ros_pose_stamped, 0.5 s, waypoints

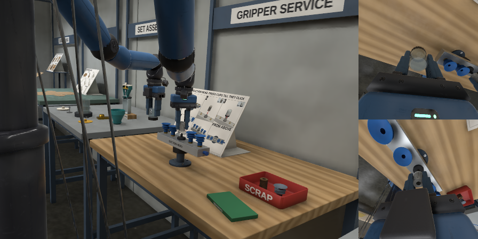R 577 45 154, 0 0 -100, 69 -72 0, 23. L 663 255 169, 0 0 -100, -15 -99 0, 42. Base. Camera -384 -557 387, 83 53 -18, 55 -84 5
right_pose: {position: {x: 0.5774, y: 0.0450, z: 0.1540}, orientation: {x: 0.928, y: 0.373, z: -0.002, w: 0.000}}
right_gripper: {position: 0.0231}
left_pose: {position: {x: 0.6628, y: 0.2554, z: 0.1695}, orientation: {x: -0.997, y: 0.077, z: 0.000, w: 0.002}}
left_gripper: {position: 0.0420}
base: {forward: 0.0000, left: 0.0000, turn_left: 0.000}

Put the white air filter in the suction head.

right_pose: {position: {x: 0.5781, y: 0.0454, z: 0.1353}, orientation: {x: 0.928, y: 0.373, z: -0.002, w: 0.000}}
right_gripper: {position: 0.0108}
left_pose: {position: {x: 0.6631, y: 0.2558, z: 0.1693}, orientation: {x: -0.997, y: 0.077, z: 0.000, w: 0.002}}
left_gripper: {position: 0.0303}
base: {forward: 0.0001, left: 0.0001, turn_left: 0.000}
